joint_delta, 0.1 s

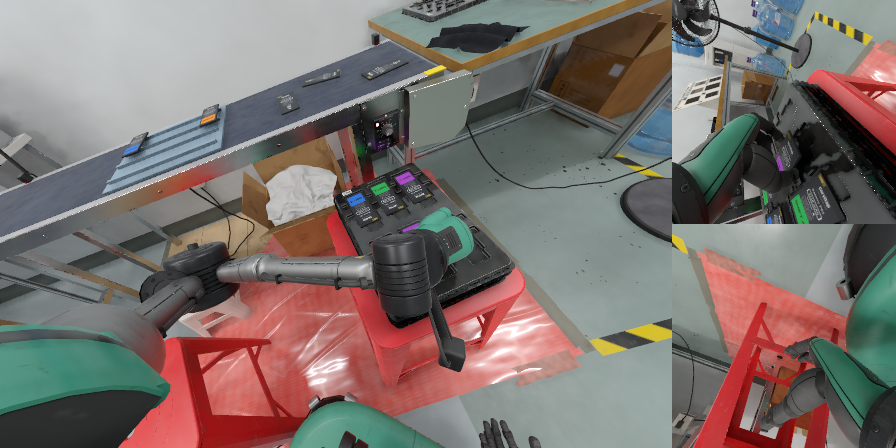R joints -23 16 -10 96 -25 19 -153, 315 -164 330, 92 38 10, 5 14 -99, 96, tips 15 -12 123, 21 106 124, 4 106 125, -13 107 122, -28 104 102. L joints 69 38 -66 134 10 -88 18, 522 57 594, 38 38 -84, -69 72 1, 26, tips 16 -19 124, 16 -75 125, 6 -45 63, -10 -43 56, -22 -42 51. Torso joints 8. Base. Head 28 26. Camera 296 40 981, 46 42 -78, 40 -88 -24

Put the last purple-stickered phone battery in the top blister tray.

Rt500500500i500500500r500500500 L493502496493492511502485t500483497i501516496m500500500r500500500l501501501 B500500500
